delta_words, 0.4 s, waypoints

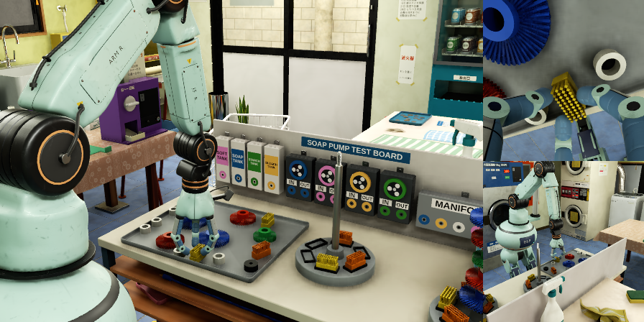R -122 572 1044, -6 100 2, 5 2 -100, 28, tips 0 -21 147, 21 12 147, -19 11 147. Base. Camera 1359, -1 33 95, 100 2 0

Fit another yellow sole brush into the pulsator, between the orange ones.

R up 2 close 20t500505498i491495496m506496497 B500500500
